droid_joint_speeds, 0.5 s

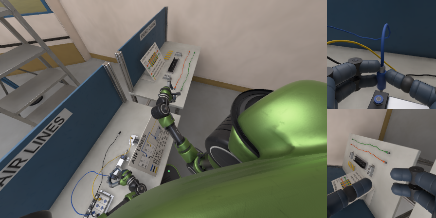R joints -15 -7 131 -68 -59 -153, 517 -307 400, 45 -68 -57, -69 14 -71, 24, tips 0 -21 129, 12 20 130, -12 20 131. L joints -77 -30 83 -82 -93 -144, 275 285 102, 50 87 -6, 86 -50 -6, 6, tips 0 13 127, 12 -10 129, -12 -11 131. Torso joints 816. Base. Camera 95 -30 949, 49 -24 -84, -44 -90 0

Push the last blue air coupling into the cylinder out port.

[0.00, 0.00, 0.00, 0.00, 0.00, 0.00, 0.81, 0.000, 0.000, 0.000, 0.000, 0.000, 0.000, 0.000, 0.000, 0.000, -0.01, 0.03, -0.12, -0.01, -0.01, 0.12, 1.00, 0.000, 0.000, 0.000, 0.000, 0.000, 0.000, 0.000, 0.000, 0.000, 0.000, 0.000, 0.000, 0.000]
